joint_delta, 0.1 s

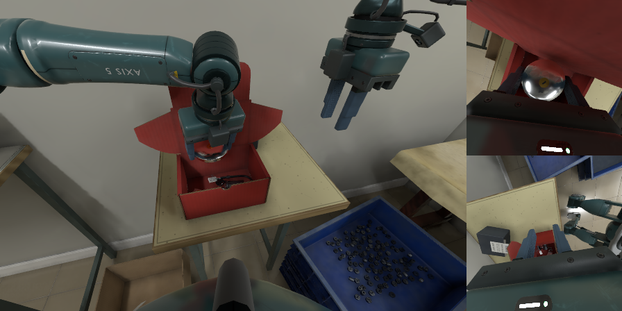R joints 132 42 -109 100 -59 94 -49, 425 -192 222, 1 1 -100, -97 -23 -1, 35. L joints 112 20 -97 107 -89 92 -72, 442 53 131, 31 15 -94, 41 -91 -1, 77. Torso joints 323. Base. Head 0 41. Camera 114 0 399, 75 0 -66, 0 -100 0

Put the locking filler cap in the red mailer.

R499501499502499498501500 L466498464518455462526490 T502 B500500500
